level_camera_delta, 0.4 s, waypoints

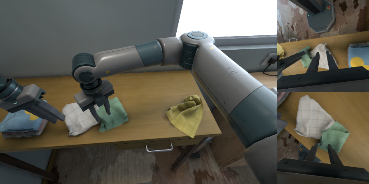R -153 510 310, 0 100 0, 75 0 66, 43. L -320 476 274, 37 93 2, -92 38 -7, 30. Base. Head -5 49. Camera 1420, 0 75 66, 100 0 0

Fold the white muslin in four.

R500543499 L502499500 B500500500 E500500
